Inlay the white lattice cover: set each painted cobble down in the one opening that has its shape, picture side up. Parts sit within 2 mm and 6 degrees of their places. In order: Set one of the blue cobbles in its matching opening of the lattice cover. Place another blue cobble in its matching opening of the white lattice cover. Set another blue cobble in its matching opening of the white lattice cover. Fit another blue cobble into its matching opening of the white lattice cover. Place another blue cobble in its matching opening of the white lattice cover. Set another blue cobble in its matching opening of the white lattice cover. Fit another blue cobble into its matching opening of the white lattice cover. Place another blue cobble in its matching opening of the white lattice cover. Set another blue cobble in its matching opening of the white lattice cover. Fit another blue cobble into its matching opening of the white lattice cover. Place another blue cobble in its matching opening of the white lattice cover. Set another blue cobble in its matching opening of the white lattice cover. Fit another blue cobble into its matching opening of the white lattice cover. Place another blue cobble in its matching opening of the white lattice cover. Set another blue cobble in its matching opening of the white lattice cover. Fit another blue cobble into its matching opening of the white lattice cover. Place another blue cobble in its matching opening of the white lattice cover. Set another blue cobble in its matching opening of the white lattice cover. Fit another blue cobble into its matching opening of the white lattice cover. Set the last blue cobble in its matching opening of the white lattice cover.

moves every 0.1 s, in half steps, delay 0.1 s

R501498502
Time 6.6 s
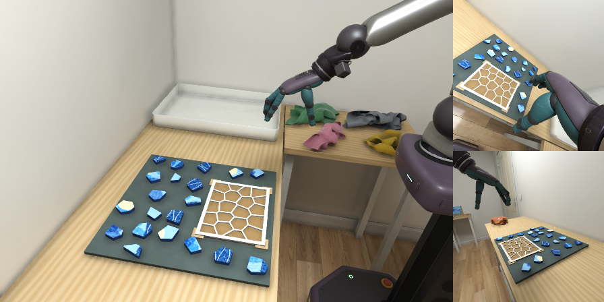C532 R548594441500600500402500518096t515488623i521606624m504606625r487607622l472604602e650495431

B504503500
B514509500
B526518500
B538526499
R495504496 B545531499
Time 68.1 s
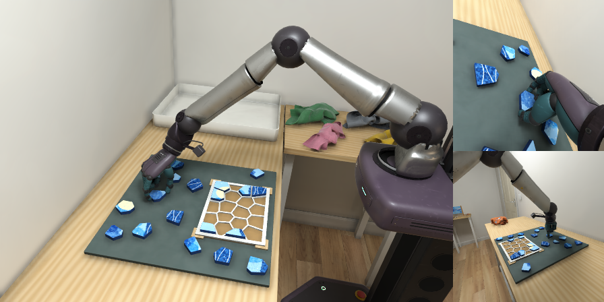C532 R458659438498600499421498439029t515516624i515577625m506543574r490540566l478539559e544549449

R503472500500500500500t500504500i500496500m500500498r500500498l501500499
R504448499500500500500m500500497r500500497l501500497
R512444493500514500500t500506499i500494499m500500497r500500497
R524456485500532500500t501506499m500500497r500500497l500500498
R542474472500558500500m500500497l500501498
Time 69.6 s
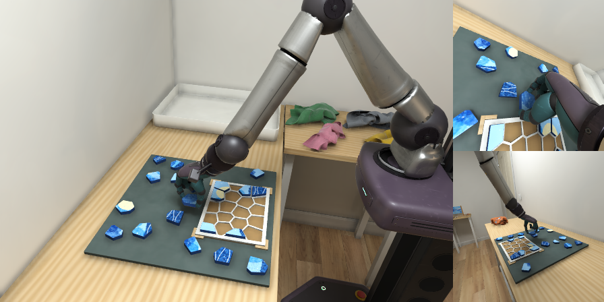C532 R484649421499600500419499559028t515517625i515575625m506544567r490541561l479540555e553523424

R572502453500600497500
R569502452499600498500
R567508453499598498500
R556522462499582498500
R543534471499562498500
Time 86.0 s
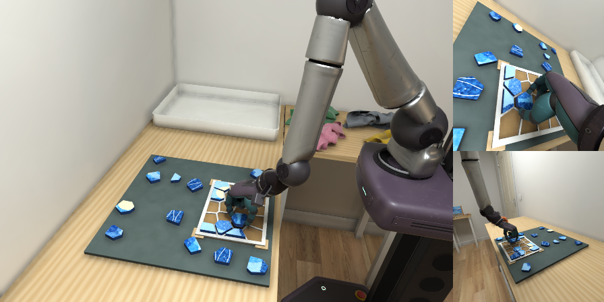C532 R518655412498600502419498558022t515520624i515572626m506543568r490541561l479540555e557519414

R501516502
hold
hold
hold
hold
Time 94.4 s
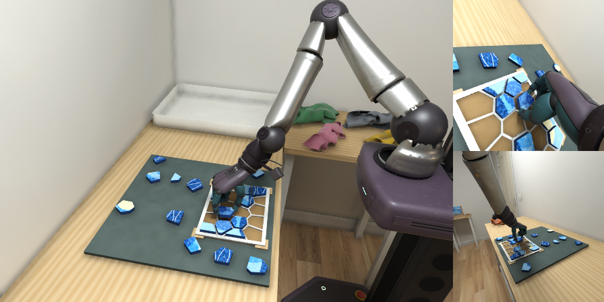C532 R509655418497600500406497465024t515519624i515571626m506543568r490541560l478540555e571536474

R499516498
R500514500
R502510499
hold
hold
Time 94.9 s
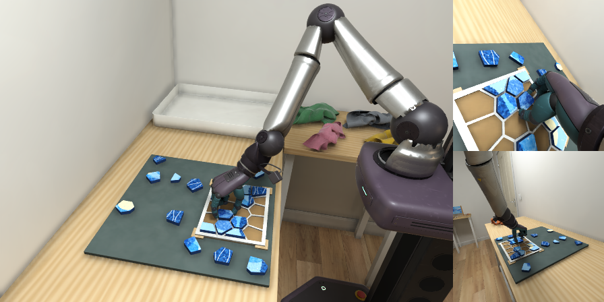C532 R508658418497600500406497465024t515519624i515571626m506543568r490541560l478540555e570539475

hold
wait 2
R501498502t500503500i501497500
Rt500499500i500499500
Rt500498500i500502500
R502498499500502500500t500496500i500504500
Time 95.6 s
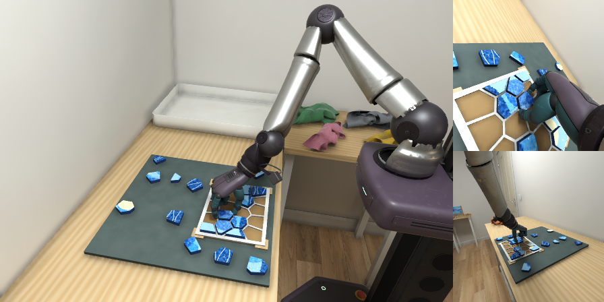C532 R508658418497600500406497465025t515518624i515572626m506543568r490541560l478540555e570540475

Rt500491500i500512500m500500502r500500501l500500501
R502496499t500494500i500509500m500500504r500500502l500500502
R503476500t500498500m500500505r500500504
R504458495r500500504l500500502
R516452471500512500500m500500502r500500502
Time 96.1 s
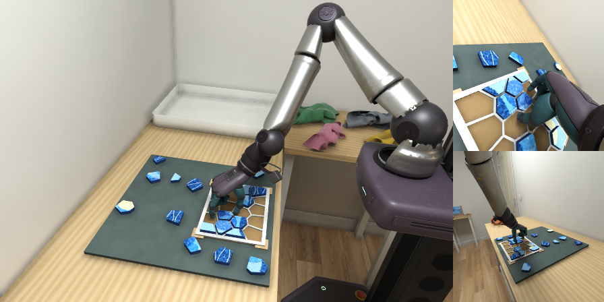C532 R508656418497600500406497466037t515511624i515582626m506543572r490540563l478540557e570538475

R530462439500530500500r500500502l500500502e485470459
R547476399500552500500m500500501l501500501e444498444
R564486370499568498500e406520415
R573496353499578498500l501499501e372540378
R577504350502578499500e361558346
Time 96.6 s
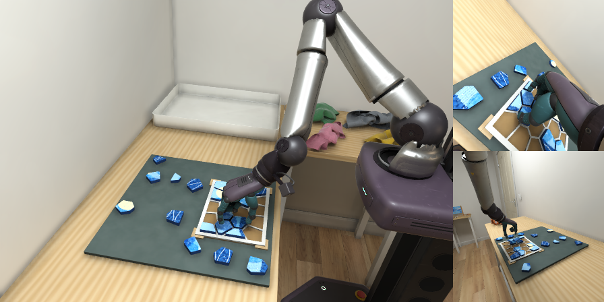C532 R515650403497600499400497492036t515512624i515582626m506543574r490540566l478540559e564533464

R569520371503570500500e375574341
R556532397503554500500
R537530439502534499500
R519516471
hold
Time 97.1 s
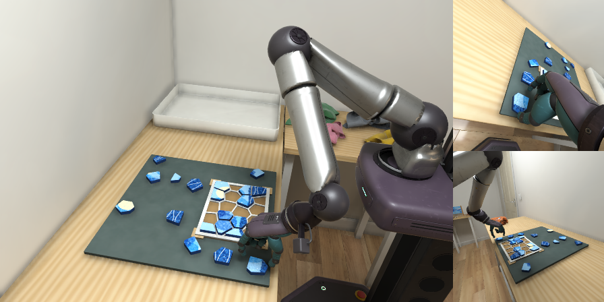C532 R527654377498600501407497538036t515512624i515582626m506543574r490540566l479539559e540547435

hold
hold
R500510500
R501520502
R501526502
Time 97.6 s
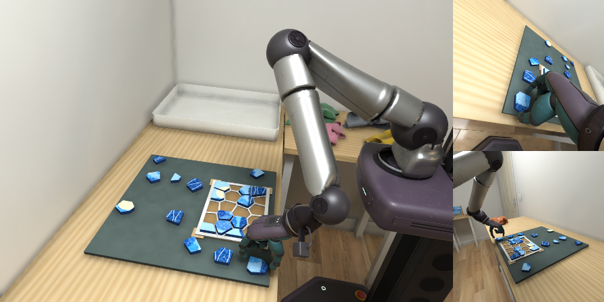C532 R528655376498600501408498540036t515512624i515582626m506543574r490540566l479539559e539548434

R501524502
R501516502
hold
hold
hold
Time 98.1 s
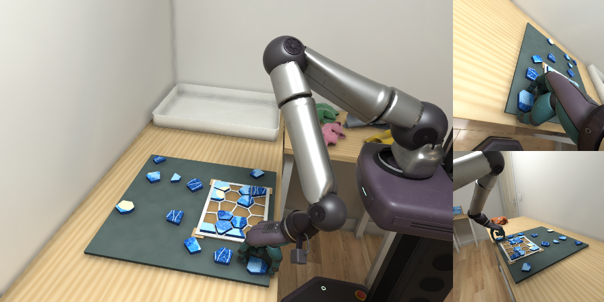C532 R528659376498600501408498540036t515512624i515582626m506543574r490540566l479539559e537551432

Rt500505500i500496500
hold
hold
Rt500504500i500494500
Ri500494500
Rt500504500i500493500
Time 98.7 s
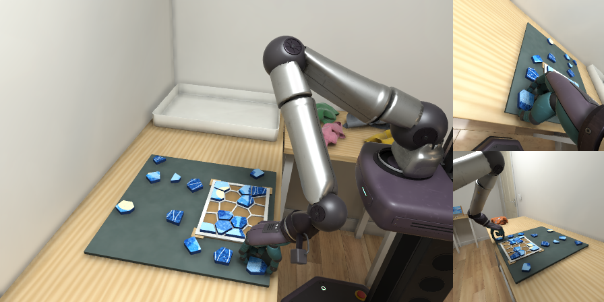C532 R528659376498600501408498540028t515517625i515577626m506543574r490540566l479539559e537552432

R503498500500502500500i500495499m500500499r500500499
R503494500t501505499i501495499m500500497r500500497l500500498
R503472500500500500500
R502448506m500500497r500500497l501500497e521460519
R499444523t500505499m500500497r500500497e529456536
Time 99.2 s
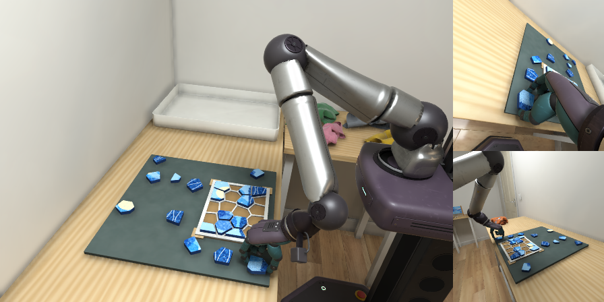C532 R528657376498600501408498540027t515517624i515575626m506543571r490540564l479539558e538551432

R494456546501504502500m500500497l500501498e531460549
R488474583500508500500e542464571
R482484612500512500500r500501498l500501499e553464590
R482492632500514500500e563464600
R481496637500516500500e571468597
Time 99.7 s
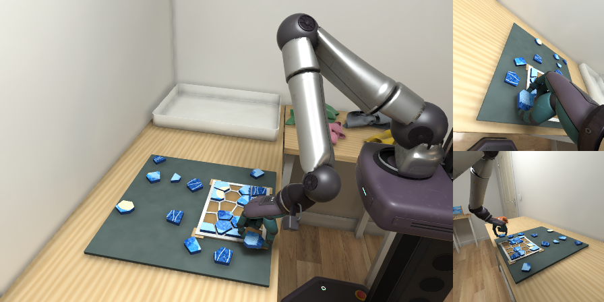C532 R525650391498600501410498545027t515517624i515575626m506543568r490541560l478540555e546541444

R481500637500516500500e573472590
R480506633500516500500e570480580
R485522612501514502500e547498565
R490536584501510502500
R495532548
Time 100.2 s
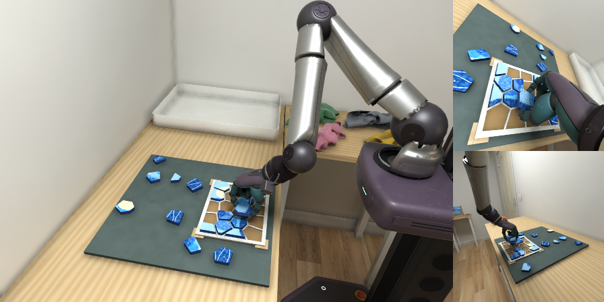C532 R521652419498600502416498554027t515517624i515575626m506543568r490541560l479540555e560536463

hold
hold
R503500500500500500500
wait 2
R500504500
R499510498
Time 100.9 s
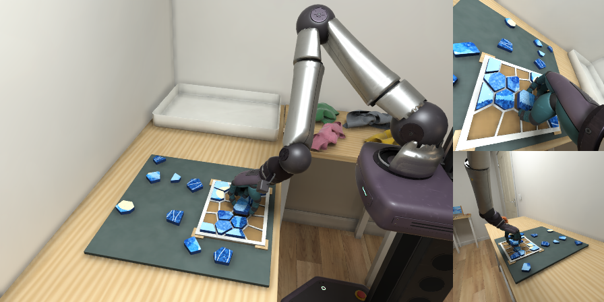C532 R521655423498600502417498555027t515517624i515575626m506543568r490541560l479540555e561539467

R499514498
R502514499
R502510499
hold
hold
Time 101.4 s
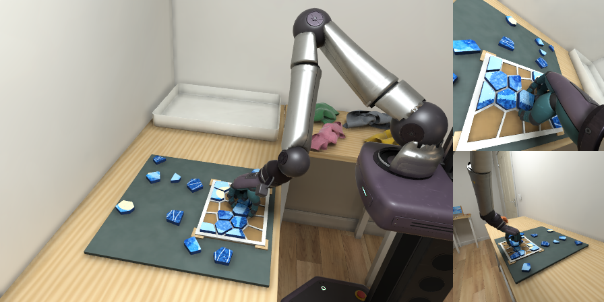C532 R521658423498600502417498555027t515517624i515575626m506543568r490541560l479540555e559541467

hold
Rt500503500i500496499m500500499
Rt500501500i500499500m500500499
Rt500499500i500501500m500500501
Rt500497500i500504500m500500501
Rt500495500i500505500
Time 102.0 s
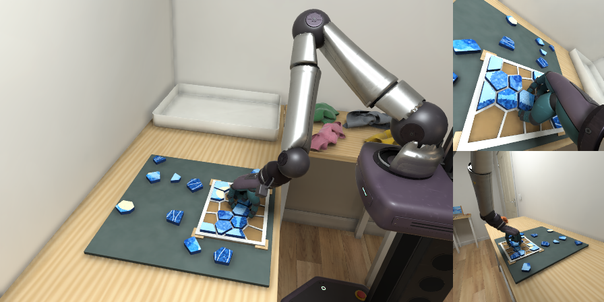C532 R520658423498600502417498555029t515516624i515576626m506543568r490541560l479540555e559542466

R501496502i500505500m500500503r500500502l500500502
R503478500t500498500m500500504
R500458503500498500500i500501500m500500504
R487454512500488500500m500500503r500500502l500500502e544454510
R467462529500470500500r500500502
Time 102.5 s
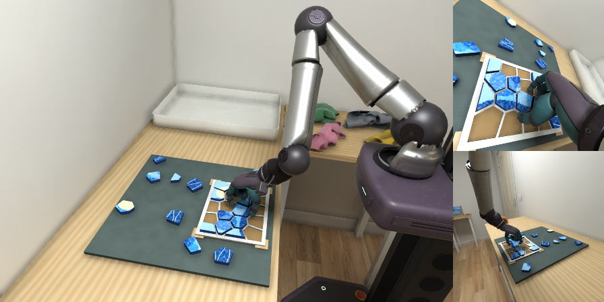C532 R520655423498600502417498555036t515512624i515582626m506543572r490541562l478540556e561539466

R437476553498446501500r500500502
R415484574498426501500r500500502
R402490586498414501500l500499501
R397494592501408502500r500500502
R394500592500406503500r500499501
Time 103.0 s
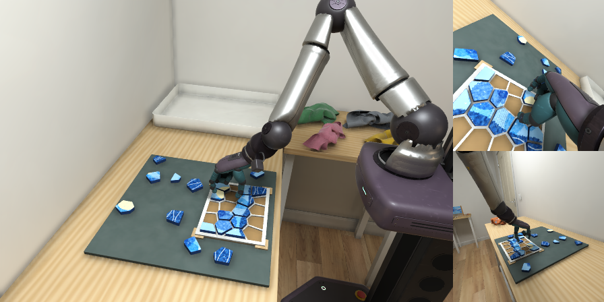C532 R507650434498600500402498519036t515512624i515582626m506543574r490541565l478540558e574531472

R397504590500408503500l501500501
R416520576498422501500
R440532556500442500500
R468528534500466500500
hold
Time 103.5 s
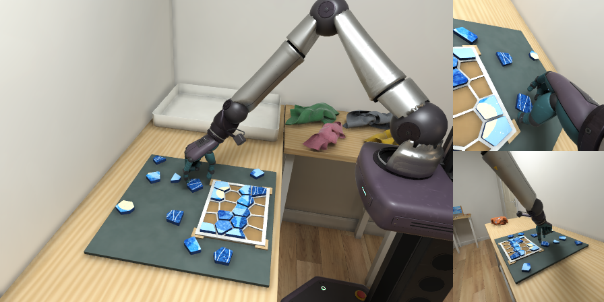C532 R486653451498600499409498458036t515512624i515582626m506543574r490540566l479539560e568535470

hold
R502500499
hold
hold
R502508499
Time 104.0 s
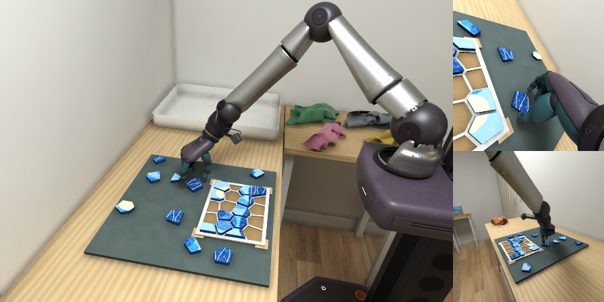C532 R484655453498600499412498452036t515512624i515582626m506543574r490540566l479540560e567538471

R500518497500498500500
R502524499
R502524499
R502516499
hold
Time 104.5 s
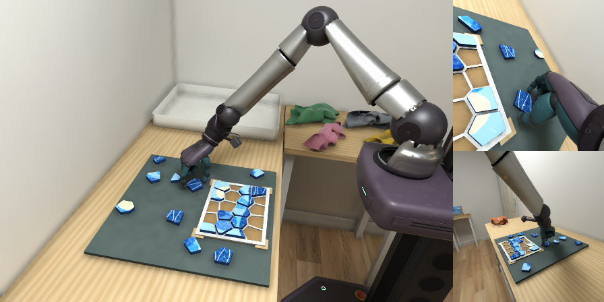C532 R484658453498600499413498451036t515512624i515582626m506543574r490540566l479540560e565541473

hold
hold
Rt500505500i500495500
hold
Rt500505500i500495500
Rt500504500i500494500
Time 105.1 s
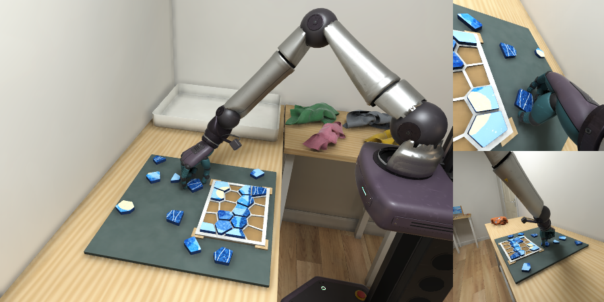C532 R484659453498600499413498451031t515515624i515578626m506543574r490540566l479540560e565542473

Rt500504500i500494500
R503494500t500501500i500498500
R503470500t500504500i500495499m500500498r500501498l500500498e504476485
R505448496t500505499m500500497r500500497e510456476
R516442481501492502500t500507499i500494499m500500497r500500497l500500497e517450475
R535456460500484500500i501494499m500500497r500500497
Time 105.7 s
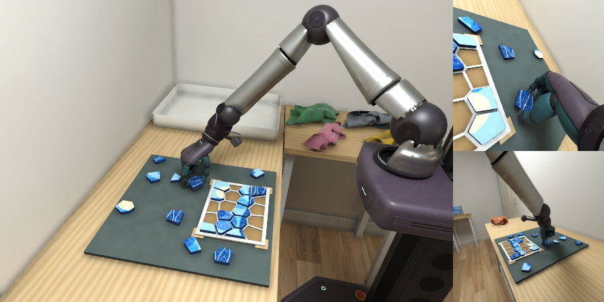C532 R484656453498600499413498451027t515517625i515574626m506543572r490540564l479540558e566538471

R561474431500470500500m500500497l500500498
R584484404500458500500r500501498l500501498
R598490389500452500500
R602494381500450500500
R602498381499450498500
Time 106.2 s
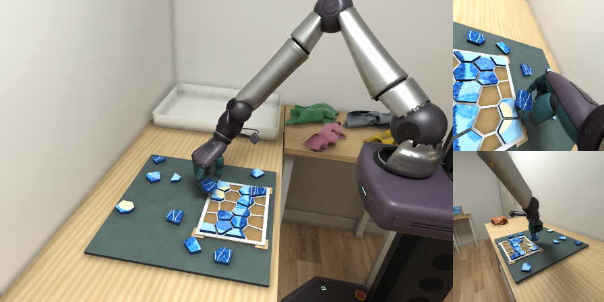C532 R497649438498600499426498433027t515517624i515574625m506543568r490541561l478540555e572531470

R603500380499448498500
R603502383499448498500
R601506387498450501500e485496483
R585522406498458501500e473512490
R564536429500468500500e466528498
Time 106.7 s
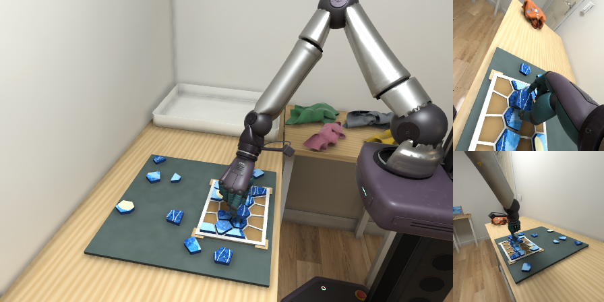C532 R519650412499600498456498410027t515517624i515574625m506543568r490541561l478541555e573528468

R537532459499482498500e472530503
hold
R506504495
hold
R503500500500500500500
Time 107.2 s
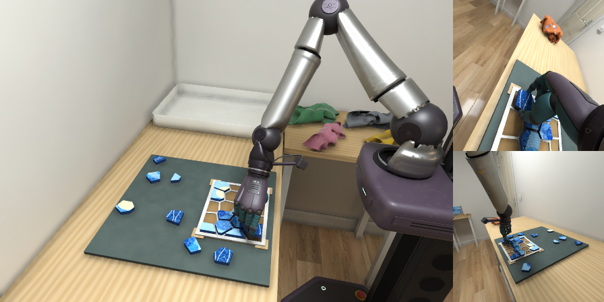C532 R527655403499600498470497405027t515517624i515574625m506543568r490541561l478541555e568532468

hold
R502504499
R503510498
R503516498
R503516500
hold
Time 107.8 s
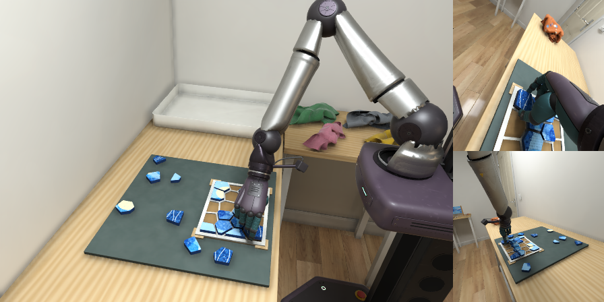C532 R528657402499600498470498405027t515517624i515574625m506543568r490541561l478541555e567534468

hold
R502500499
R502500499
hold
hold
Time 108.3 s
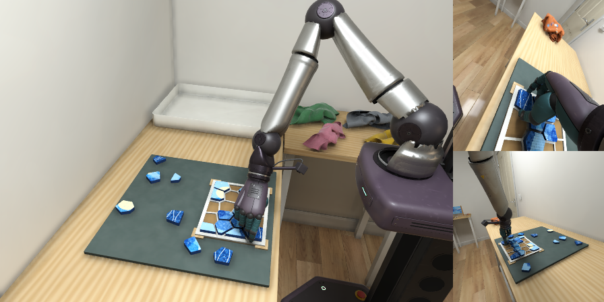C532 R528658402499600498470498405027t515517624i515574625m506543568r490541561l478541555e567535469

hold
hold
Rt501506499m500501499r500501499
Rt501504500i500496500
Rt500501500i500499500m500499500r499500500
Rt500499500i500501500m500499501r500499501
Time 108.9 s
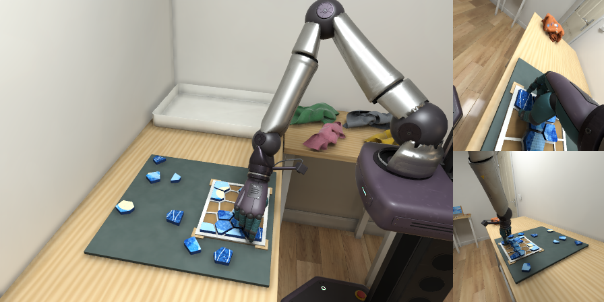C532 R528658402499600498470498405027t515517624i515574626m506544567r490542560l478541555e567535469

Rt499497500i500503500
Rt500496500i500504500
hold
R501496502t500499500i500503500m500500502r500500501l500500501
R501476502m500500504r500500502l500499503
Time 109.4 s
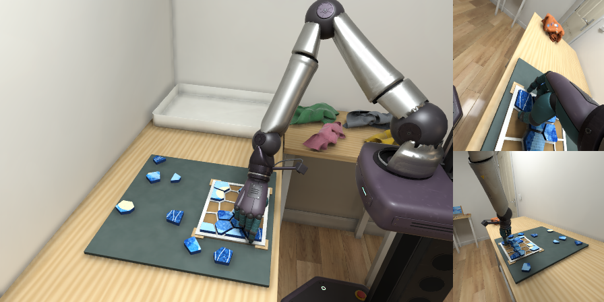C532 R528658402499600498470498405033t515513624i515578626m506543568r490541561l478541555e567535469

R499458498m500500504r500499503l501498503
R483452483m500500503r500499503l501499503
R460462462m500501502
R426478433r500500502
R404494412l500500501
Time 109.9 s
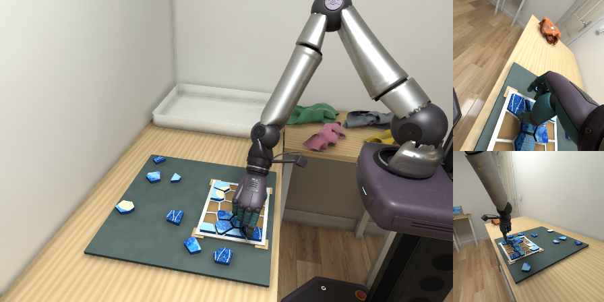C532 R525651400499600498470498405034t515513624i515580626m506543573r490540565l479539559e568529464

R406514415m500500501
R426530433
R460526462
R483514483
hold
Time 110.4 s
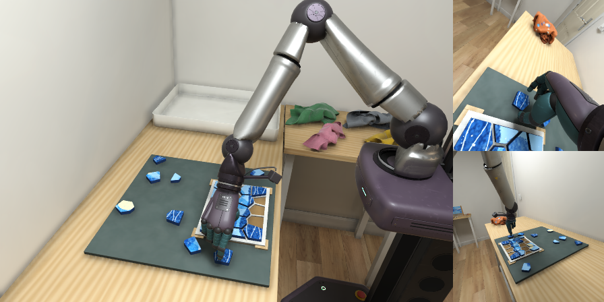C532 R507654384500600498470498405034t515513624i515580626m506544574r490540566l479539559e553534451

R501500502
hold
hold
R506504501
R508510501
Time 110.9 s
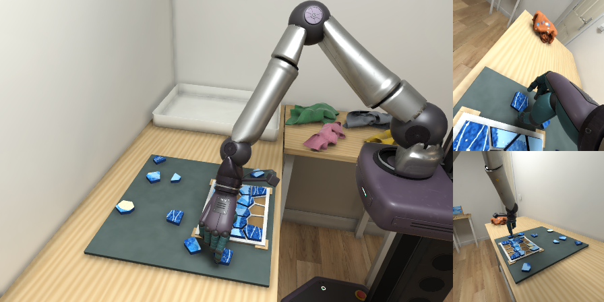C532 R507655384499600498470498405034t515513624i515580626m506544574r490540566l479539559e553535451

R508516501
R506518501
R504518499
R503516500
hold
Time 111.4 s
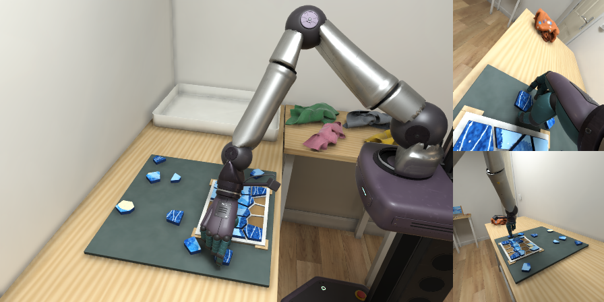C532 R508658384499600498470498405034t515513624i515580626m506544574r490540566l479539559e551538452

R501504502
hold
hold
Rt500505500i500495500
hold
R503498500500498500500t500505500i500494500
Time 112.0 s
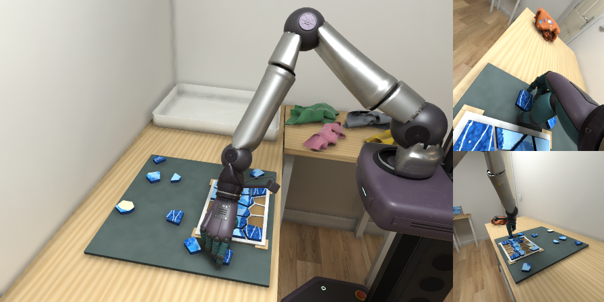C532 R507659384499600498470498405030t515515624i515577626m506544574r490540566l479539559e551539452

Rt500504500i500494500
Rt500504500i500494500
R501494502t500503499i500496499m500500499
R501472502t501505499i501495499m500500497r500501498l500500498
R502450503t501507499i501493499r500500497e524454485
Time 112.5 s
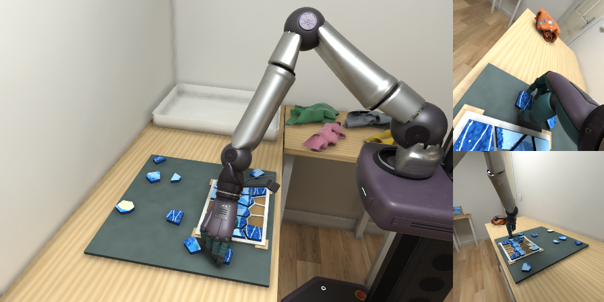C532 R508659384499600498471498404026t515518624i515573626m506544574r491540566l479539559e551539452

R513446518m500500497l501500497
R527456540500498500500m500500497r500500497
R545474576500496500500
R561484604500494500500m500500497l500501498
R571492621500492500500r499501498
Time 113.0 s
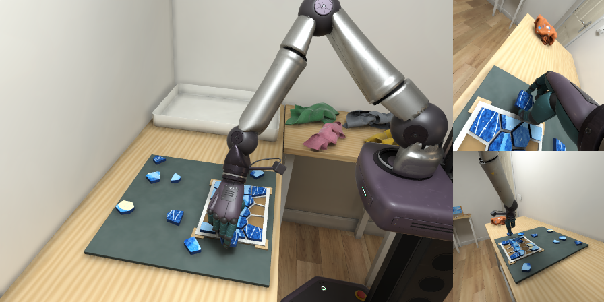C532 R512650392499600498472498404025t515518624i515573626m506544569r491540562l479539556e558530454

R576496625500492500500
R576500625500490500500e577488562
R573506620500492500500e570492553
R561522601499492498500
R546536577
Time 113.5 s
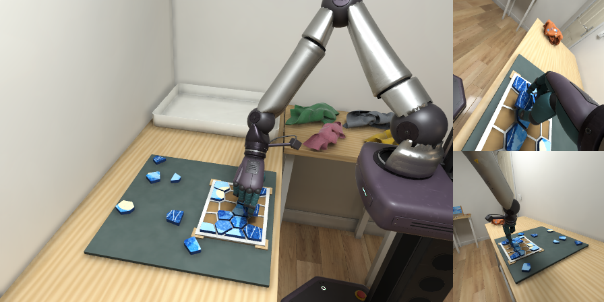C532 R528650419498600498478497403025t515518624i515573626m507544567r490541560l479540555e575527469

R527532544
R512516521502498499500
R505504504
hold
hold
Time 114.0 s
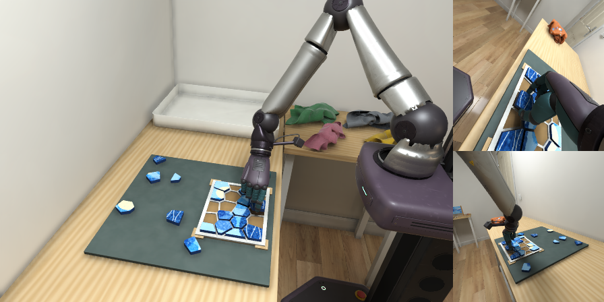C532 R533655427500600497480497402025t515518624i515573626m507544567r490541560l479540555e579530475

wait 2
R500502497
R500506497
R500510497
R502512499
R502512499
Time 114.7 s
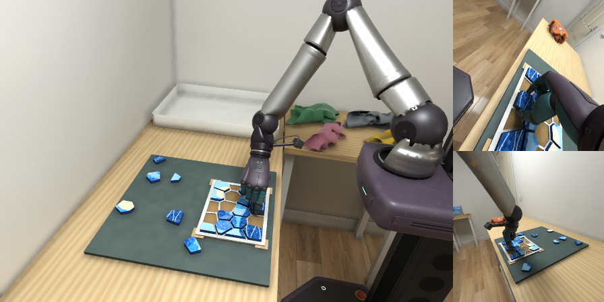C532 R532656426500600498480498402025t515518624i515573626m507544567r490541560l479540555e578531475

R502510499
R500506500
hold
R502500499
hold
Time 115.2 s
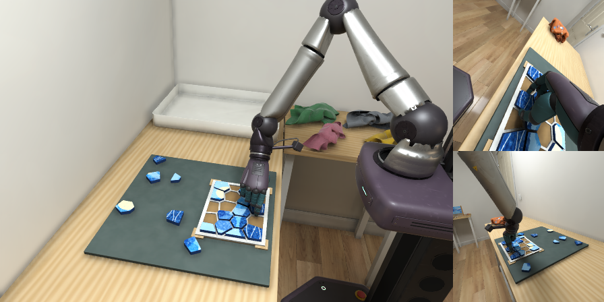C532 R532658426500600498480498402025t515518624i515573626m507544567r490541560l479540555e577533476

hold
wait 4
Rt500503500i500497500
R502498499500502500500t500499500i500499500
Rt500498500i500502500
Rt500496500i500504500
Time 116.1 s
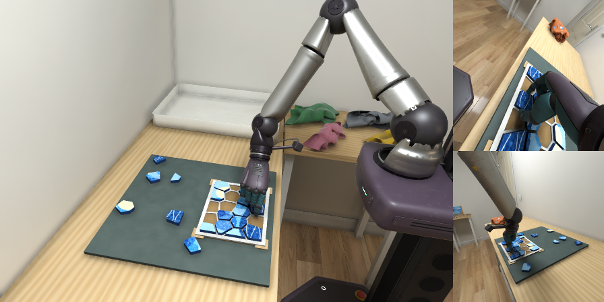C532 R532658426500600498479498402027t515517624i515573626m507544567r490541560l479540555e577533476

R502500499t500494500i500508500m500500502r500500502l500500501
R502496499t500497500i500506500m500500504r500499503l500500502
R502478499t500499500i500503499m500500505r500499504
R504458505t500501500m500500504r500500502l500500502
R505454531501512502500t500501500m500500503r500500502
